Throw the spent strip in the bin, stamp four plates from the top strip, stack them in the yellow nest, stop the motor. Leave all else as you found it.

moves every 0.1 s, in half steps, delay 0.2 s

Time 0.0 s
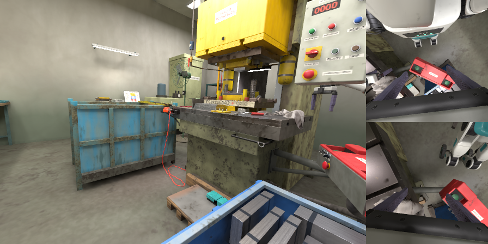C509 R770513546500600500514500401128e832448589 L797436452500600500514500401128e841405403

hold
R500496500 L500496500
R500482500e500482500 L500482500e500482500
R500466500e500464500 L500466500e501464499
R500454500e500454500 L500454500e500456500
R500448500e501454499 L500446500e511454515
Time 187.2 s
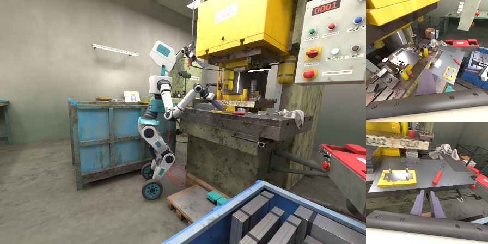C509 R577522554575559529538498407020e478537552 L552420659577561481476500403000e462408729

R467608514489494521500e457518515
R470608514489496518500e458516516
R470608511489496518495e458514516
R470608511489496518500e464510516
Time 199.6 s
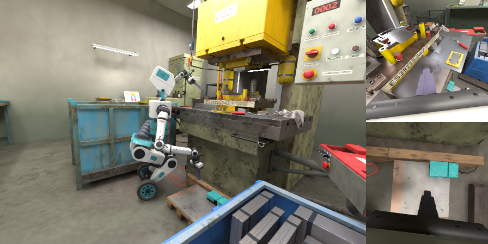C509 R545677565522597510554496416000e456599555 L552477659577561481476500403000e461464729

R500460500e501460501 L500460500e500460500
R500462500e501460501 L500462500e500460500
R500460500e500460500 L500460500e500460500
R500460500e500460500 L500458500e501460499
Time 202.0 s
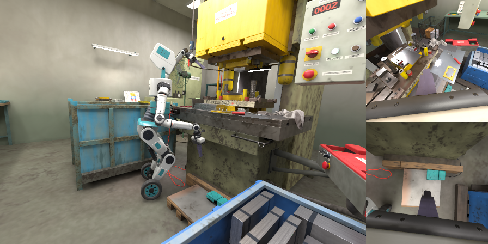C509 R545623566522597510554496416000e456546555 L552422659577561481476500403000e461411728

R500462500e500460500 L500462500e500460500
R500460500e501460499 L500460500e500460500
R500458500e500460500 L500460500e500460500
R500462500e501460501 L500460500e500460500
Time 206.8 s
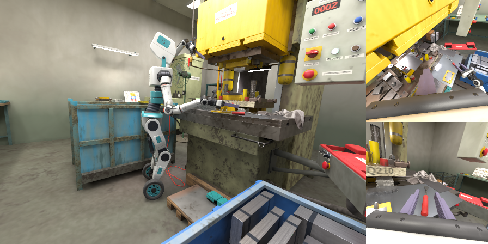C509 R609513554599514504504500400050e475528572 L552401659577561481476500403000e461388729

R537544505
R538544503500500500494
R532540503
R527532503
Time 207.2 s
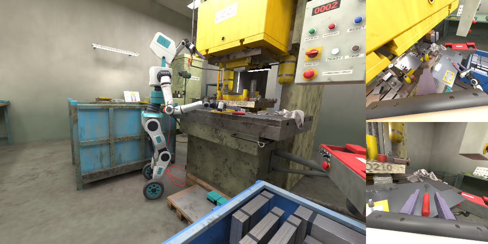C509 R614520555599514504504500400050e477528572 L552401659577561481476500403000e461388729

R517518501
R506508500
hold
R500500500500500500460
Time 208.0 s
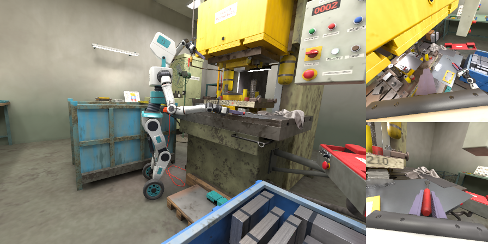C509 R620527555599514504504500400024e481526570 L552401659577561481476500403000e461388729

hold
hold
hold
hold
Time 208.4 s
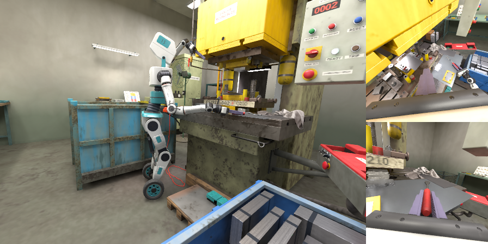C509 R620527555599513504504500400023e481526570 L552401659577561481476500403000e461388729

hold
hold
R503486503499500511500
R505472503499500520500
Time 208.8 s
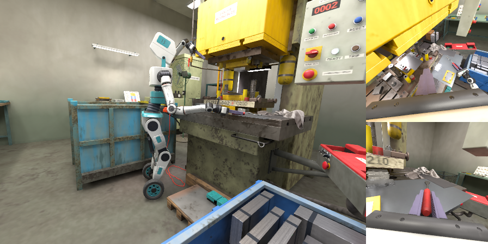C509 R620527555599513504504500400023e481526570 L552401659577561481476500403000e461388729

R503458503500498521500
R500446503499496517500
R490422507500492506500e523486487 L500500500
R479400516500490494500
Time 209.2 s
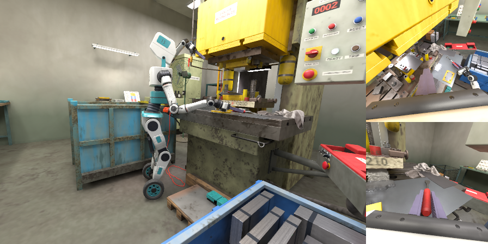C509 R621522556596527504504500400023e487525574 L552401659577561481476500403000e461388729

R477404537502486490500
R481412557502484490500
R483418571502484490500
R483418577502484490500
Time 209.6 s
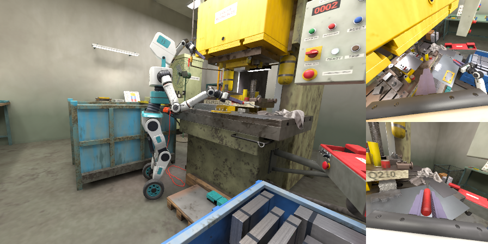C509 R617503560596527511511500401023e491522571 L552401659577561481476500403000e461388729

R484420578502482490500
R487422579503480492500e529486509
R493426585503476492500e536482510
R498432591502474493500
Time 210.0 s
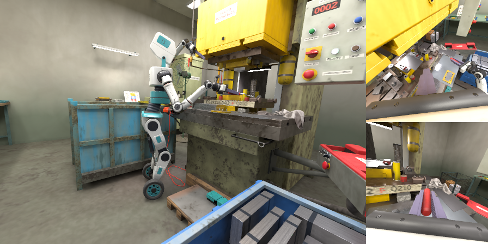C509 R614486576595521523523500403023e494521571 L552401659577561481476500403000e461388729

R505440595502470493500
R513448598502466496500
R520460597501466499500e553464514
R525470596501464499500e553462523
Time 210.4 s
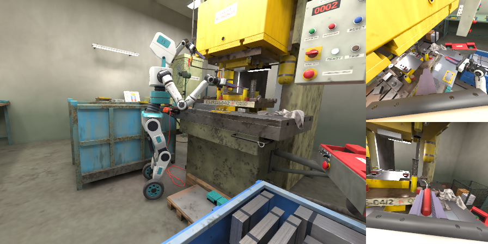C509 R613471596590516541542500409023e503516572 L552401659577561481476500403000e461388729

R529480598501464499500
R534486598501466499500
R539496600501470499500
R543504599501474499500
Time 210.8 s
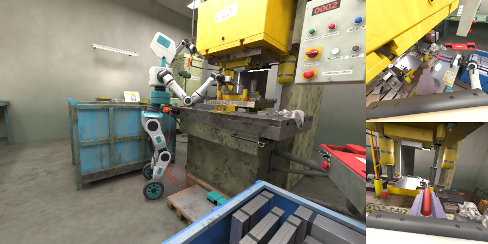C509 R619464617575515564565501424023e515507576 L552401659577561481476500403000e461388729

R547514595500478500500e541454555
R550520592500482500500
R550528589500488500500
R548530580500492500500
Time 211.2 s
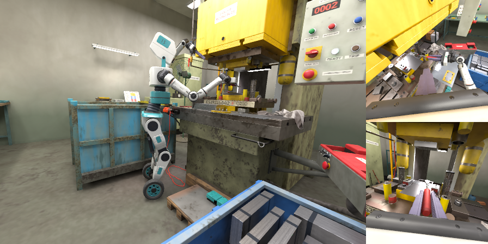C509 R628464638560514579580501439023e525496585 L552401659577561481476500403000e461388729

R541526563499494499500
R529518544499496499500
R516512521
R504506507
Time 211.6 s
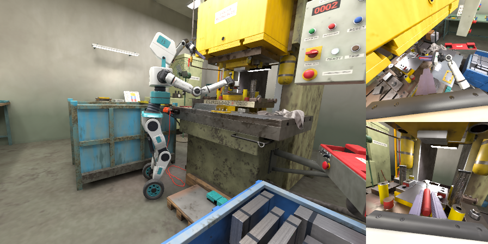C509 R638470655553514584585500447023e531485595 L552401659577561481476500403000e461388729

hold
hold
hold
hold
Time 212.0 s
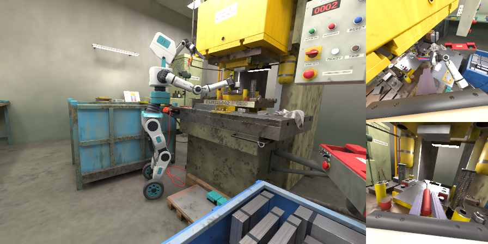C509 R640472658552515584585500447023e532482597 L552401659577561481476500403000e461388729

hold
R505510509
R510520518501500499500
R512524519
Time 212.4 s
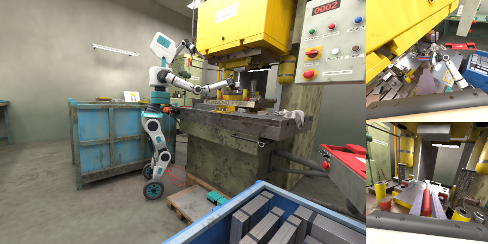C509 R640472658553515584585500447023e532482597 L552401659577561481476500403000e461388729

R511524515
R505520509
R501514504501500499500
hold
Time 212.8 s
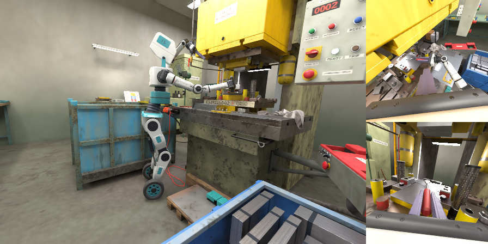C509 R642477662552514584585500447023e533480599 L552401659577561481476500403000e461388729

R500496500
R500476500
R497452497
R487436485501502499500
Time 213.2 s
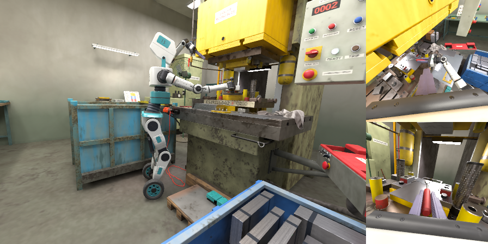C509 R642478662552514584585500447023e533480600 L552401659577561481476500403000e461388729

R473440473503504500500e489532485
R454452452504506499500e479560476
R440464436503508497500
R432476427503506497500
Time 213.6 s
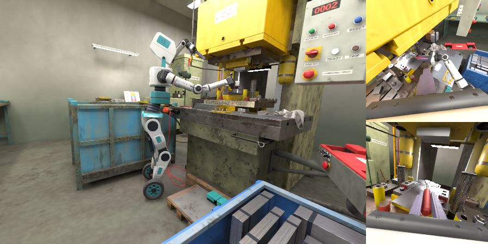C509 R640467659554515583584500445023e532482597 L552401659577561481476500403000e461388729

R431482423503504497500
R433492420503500500500
R438498419e469534450
R439504417501496499500e469530453
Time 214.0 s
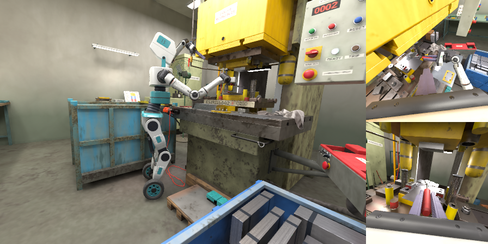C509 R626462644559514580580500441023e525496587 L552401659577561481476500403000e461388729

R439506415501494499500e466528450
R439508415e466524450
R439508415501496499500e464520451
R441512416501496499500e461518454
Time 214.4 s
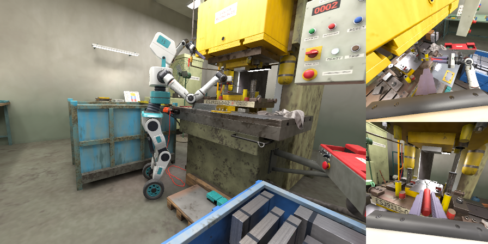C509 R612462626557514581582500443023e518503576 L552401659577561481476500403000e461388729

R441516416501496499500e461518457
R444524416501496499500e458520462
R445530418501496499500e455520465
R446538419e453520469
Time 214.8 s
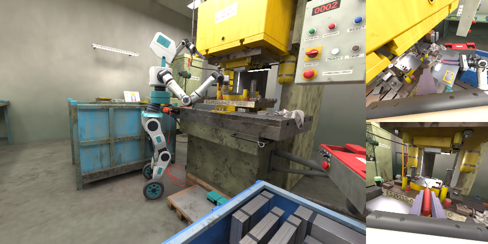C509 R599465608554514583583500445023e509508566 L552401659577561481476500403000e461388729

R449546422501498499500e452522476
R452554425e453522483
R454560428e453522486
R457564431e454520488
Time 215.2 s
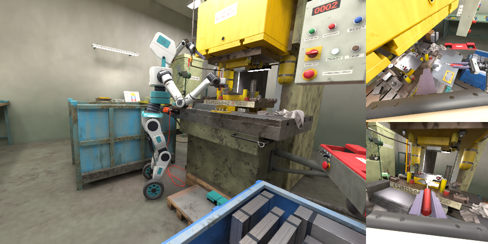C509 R587473591553514584585500447023e499512559 L552401659577561481476500403000e461388729

R458568433e457518491
R460570434e459514491
R459572437e450508480
R465578446e447506477
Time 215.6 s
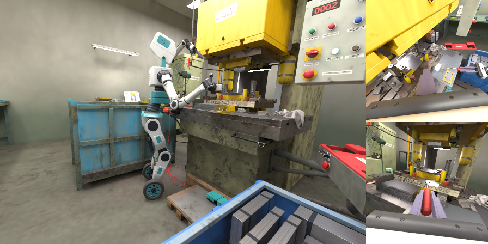C509 R577487576552514584585500447023e489516556 L552401659577561481476500403000e461388729

R470578457
R480566475
R489548488
R496526496
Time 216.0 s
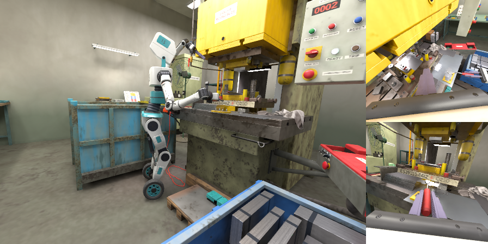C509 R569504564553513584585500447023e479518553 L552401659577561481476500403000e461388729

hold
hold
hold
hold
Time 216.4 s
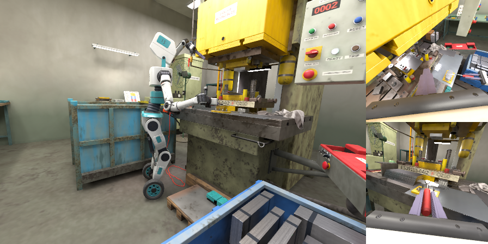C509 R568511563553513584585500447023e477519553 L552401659577561481476500403000e461388729

hold
R499496499
hold
hold
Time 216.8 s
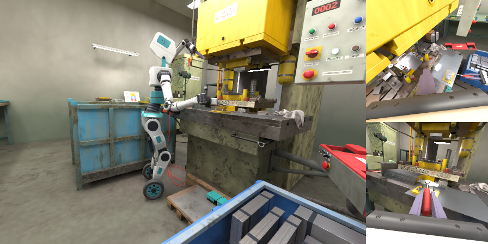C509 R568511563553514584585500447023e477519553 L552401659577561481476500403000e461388729

hold
hold
hold
hold
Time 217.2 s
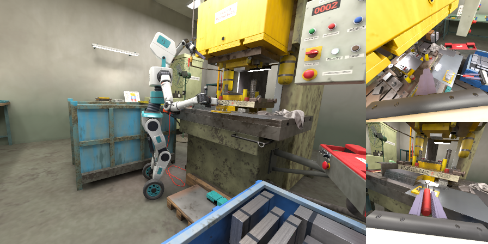C509 R568510563553513584585500447023e477519553 L552401659577561481476500403000e461388729

hold
hold
hold
hold
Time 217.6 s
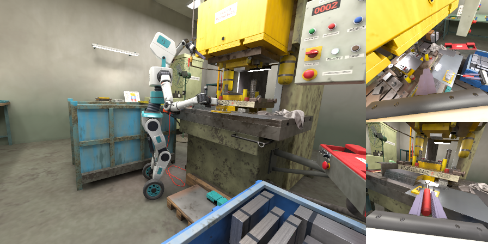C509 R568510563553513584585500447023e477519553 L552401659577561481476500403000e461388729

hold
hold
hold
hold
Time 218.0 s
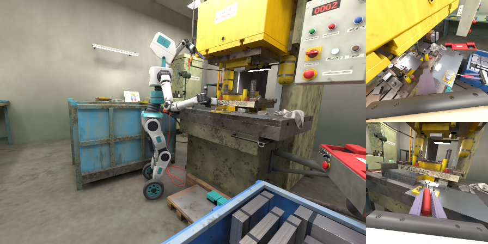C509 R568510563553513584585500447023e477519553 L552401659577561481476500403000e461388729

hold
hold
hold
hold
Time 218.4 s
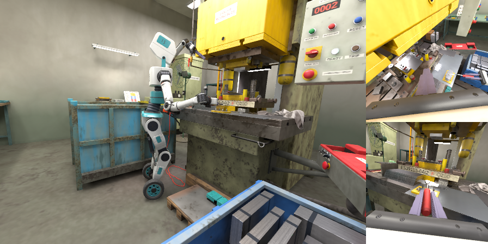C509 R568510563553513584585500447023e477519553 L552401659577561481476500403000e461388729

hold
hold
hold
hold
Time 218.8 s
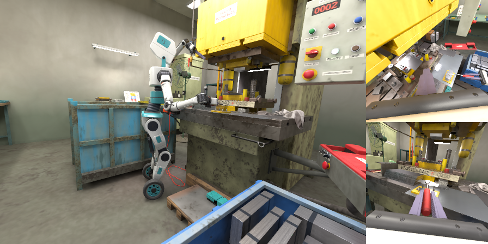C509 R568510563553513584585500447023e477519553 L552401659577561481476500403000e461388729

hold
hold
hold
hold
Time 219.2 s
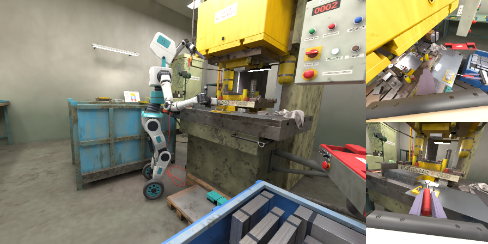C509 R568510563553513584585500447023e477519553 L552401659577561481476500403000e461388729

hold
hold
hold
R500514503
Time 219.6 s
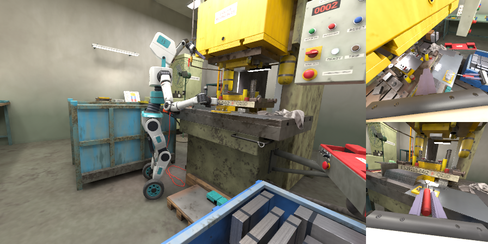C509 R568510563553513584585500447023e477519553 L552401659577561481476500403000e461388729

R500530503
R497536500500498500500
R496530496
R500518497
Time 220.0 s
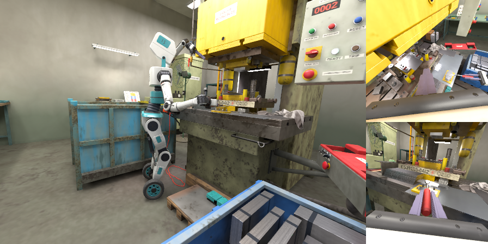C509 R568514563553513584585500447023e476520554 L552401659577561481476500403000e461388729

R506510500
R507504505
R504502507
R497502505
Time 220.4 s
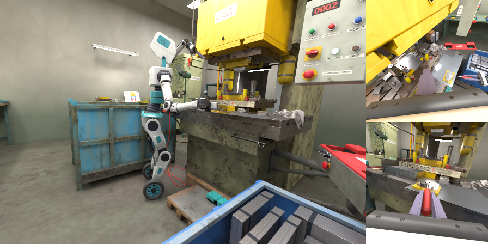C509 R568518563552514584585500448023e476519553 L552401659577561481476500403000e461388729

R491504502
R493502498
R496502493
R500506497
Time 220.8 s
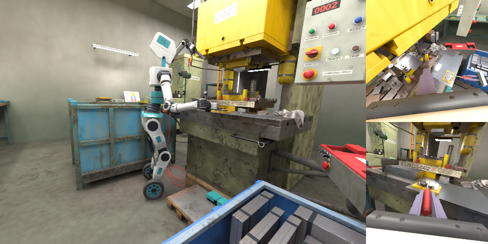C509 R568519563552514584585500448023e475520554 L552401659577561481476500403000e461388729

R504508502
R503510503
R500512500
R500510500
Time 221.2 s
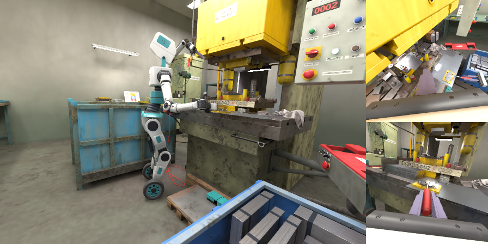C509 R568521563552514584585500448023e476520554 L552401659577561481476500403000e461388729

hold
hold
hold
hold
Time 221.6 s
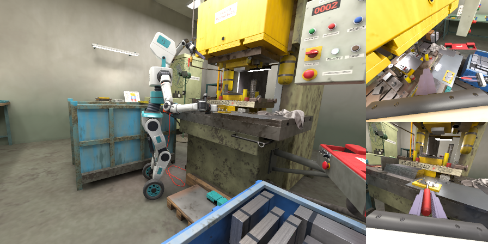C509 R568523563552514584585500448023e476520554 L552401659577561481476500403000e461388729

hold
hold
hold
hold
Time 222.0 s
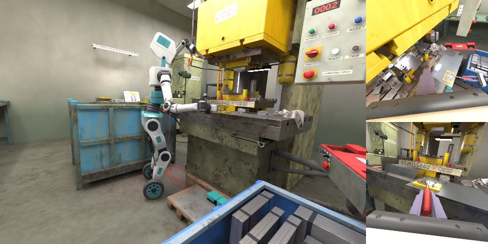C509 R568523563552514584585500448023e476520554 L552401659577561481476500403000e461388729

hold
hold
hold
hold
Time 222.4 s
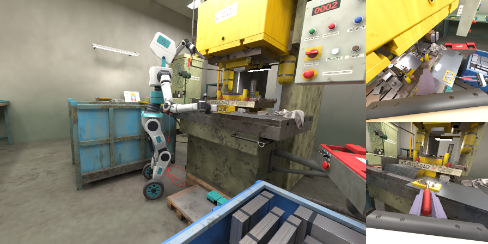C509 R568523563552514584585500448023e476520554 L552401659577561481476500403000e461388729

hold
hold
hold
hold
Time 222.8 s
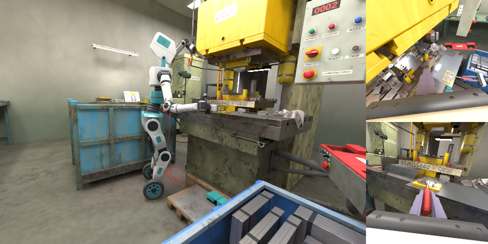C509 R568523563552514584585500448023e476520554 L552401659577561481476500403000e461388729

hold
hold
hold
hold
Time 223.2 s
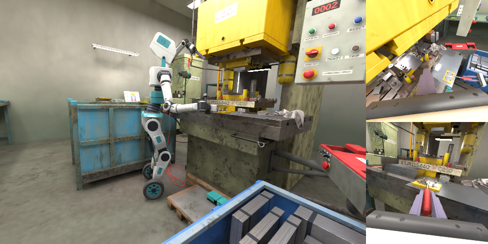C509 R568523563552514584585500448023e476520554 L552401659577561481476500403000e461388729

hold
hold
hold
hold
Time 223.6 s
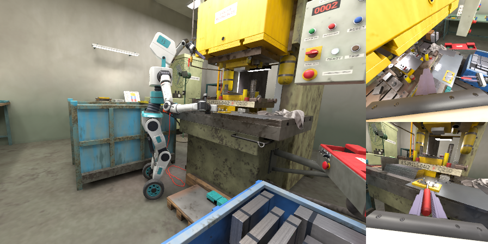C509 R568523563552514584585500448023e476520554 L552401659577561481476500403000e461388729

hold
hold
hold
hold
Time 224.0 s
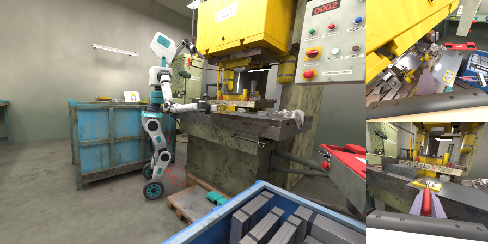C509 R568523563552514584585500448023e476520554 L552401659577561481476500403000e461388729

hold
hold
hold
hold
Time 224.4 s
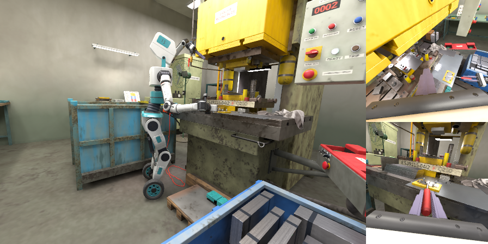C509 R568523563552514584585500448023e476520554 L552401659577561481476500403000e461388729

hold
hold
hold
R501500504 L500502503
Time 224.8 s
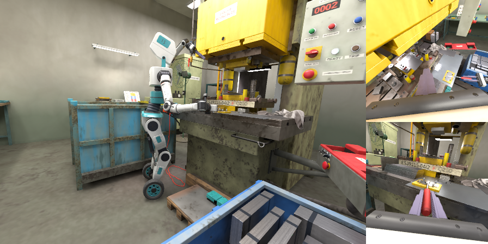C509 R568523563552514584585500448023e476520554 L552401659577561481476500403000e461388729

R512500519e506508516 L500516521500496500500
R522500537e511512525 L503534545500494497500
R528500550e513510526 L508550568500492497500
R530498551e511508525 L508560581500492497500
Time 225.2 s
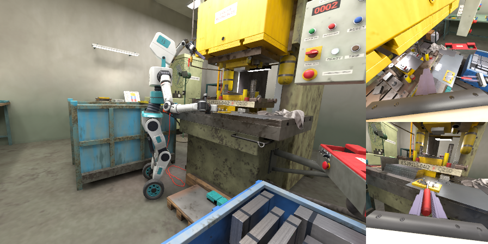C509 R569523564552513584585500447023e476521555 L552402660577561482477500403000e460388730

R529494547e513508523 L505564584500490497500
R527484543500500500500 L505564584499490496500
R531462529500506500500 L507562585499490496500
R533448510500514500500 L505564587500490497500
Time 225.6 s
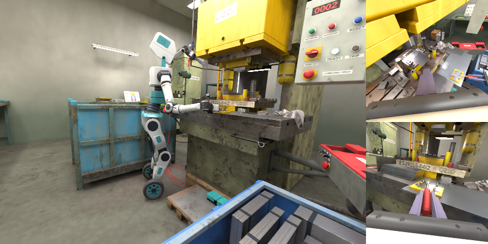C509 R575522575552514584585500448023e479523561 L554414677580559487483500401000e456392744

R540462491501524499500 L505564587500490497500e476530551
R547484477501532499500 L507564585500490497500e475530550
R550496469501536499500 L505564584500490497500e479534548
R548498467501536499500 L507566585500490497500e480540547
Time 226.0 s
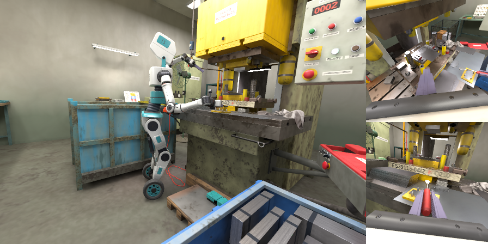C509 R583514578560515579579500439023e481524563 L555428696582556492490500400000e451399758

R548498467500536500500 L507564585500490497500e481544544
R548496467500536500500 L505564587500490497500e479546543
R548496467500536500500 L505564587502490496500
R547496466500536497500 L507564585500490494510
